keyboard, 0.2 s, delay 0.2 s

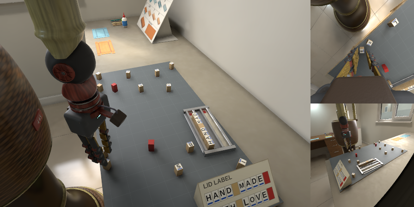R -152 437 306, 0 100 0, 37 0 93, 28. Camera 522, -1 65 76, 100 2 0

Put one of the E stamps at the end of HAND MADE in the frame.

> f9
